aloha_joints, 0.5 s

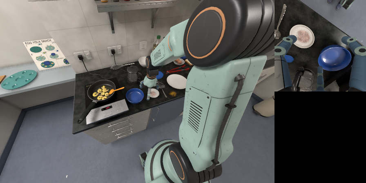R joints 6 15 117 1 42 -99, 413 -45 108, 1 0 -100, -3 100 0, 123, tips 0 -73 147, 59 34 147, -59 34 147. Torso joints 310. Base. Head -20 52. Camera 40 184 646, 58 -21 -78, -34 -94 0
[0.111, 0.255, 2.049, 0.024, 0.736, -1.725, 0.87, 0.000, -0.073, 0.147, 0.059, 0.034, 0.147, -0.059, 0.034, 0.147, 0.310, 0.000, 0.000, 0.000, -0.351, 0.901]

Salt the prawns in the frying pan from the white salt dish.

[0.236, 0.384, 1.907, 0.032, 0.753, -1.766, 0.81, 0.000, -0.066, 0.146, 0.057, 0.033, 0.146, -0.057, 0.033, 0.146, 0.310, 0.000, 0.000, 0.000, -0.352, 0.901]
